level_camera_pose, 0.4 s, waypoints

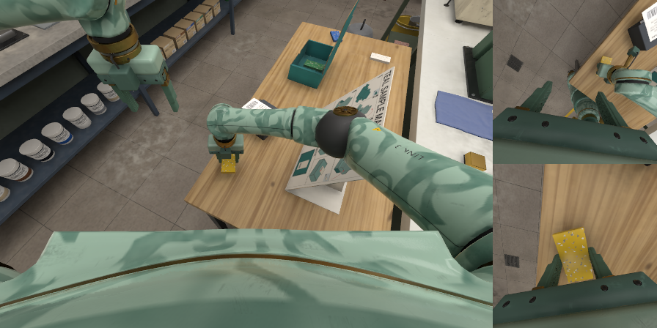R -64 589 334, 0 100 -1, 100 0 1, 49. L -209 308 314, 0 100 0, 100 0 0, 83. Base. Head 0 62. Camera 1479, 0 88 47, 100 0 0
R484647333500600499600500501049 L448577329500600500600500500083 B500500500 E500500

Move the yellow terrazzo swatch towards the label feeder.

R484653333499600501600501501064 E499500
